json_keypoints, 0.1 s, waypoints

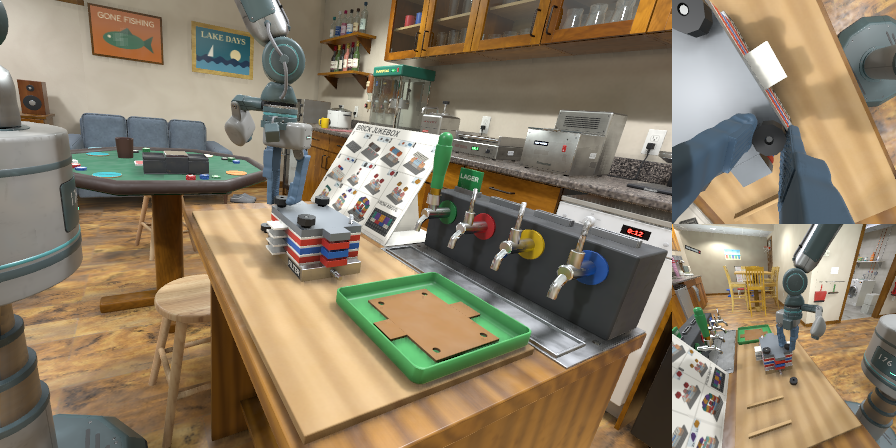R 507 -192 119, 0 0 -100, -64 77 0, 28. Camera 228 -828 295, 53 79 -30, 84 -53 10
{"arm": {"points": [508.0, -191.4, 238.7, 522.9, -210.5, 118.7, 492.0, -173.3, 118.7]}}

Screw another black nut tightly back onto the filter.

{"arm": {"points": [516.3, -188.9, 238.2, 516.1, -199.5, 118.2, 517.3, -178.1, 118.2]}}
